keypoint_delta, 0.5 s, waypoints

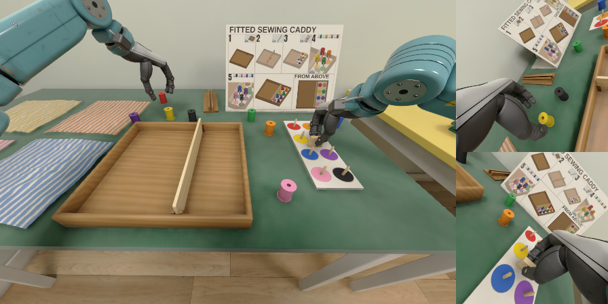R 249 257 341, 0 100 0, 1 0 100, 7, tips 15 35 124, 21 56 125, 4 57 125. L -212 183 487, 0 100 0, -50 0 -87, 50, tips 15 -15 125, 21 -79 126, 4 -79 125. Base. Head 0 42. Camera 1070, 0 67 74, 100 0 0

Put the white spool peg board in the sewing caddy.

R500490500500500507500500493t502518494i499488495m500494497 L500500500502500504498500496t500500500i500500500m500500500 B500500500
